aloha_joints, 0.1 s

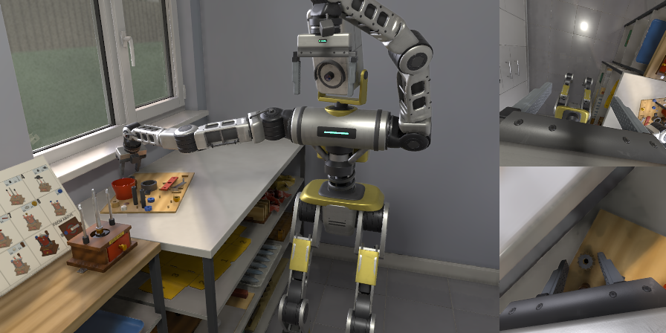R joints 67 64 101 42 97 62 15, 35 -863 73, -24 -40 -88, -86 51 0, 55. L joints 147 -3 -116 42 -32 115 -134, 403 13 485, 0 0 -100, 0 -100 0, 110. Torso joints 358. Base. Camera 1306 192 624, -88 -35 -33, -36 93 -3
[2.562, -0.056, -2.020, 0.740, -0.551, 2.012, -2.342, 1.00, 1.172, 1.122, 1.759, 0.731, 1.689, 1.088, 0.267, 0.50, 0.358, 0.000, 0.000, 0.000]

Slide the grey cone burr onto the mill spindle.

[2.562, -0.056, -2.020, 0.739, -0.551, 2.012, -2.342, 1.00, 1.162, 1.118, 1.776, 0.735, 1.688, 1.079, 0.265, 0.50, 0.358, 0.000, 0.000, 0.000]
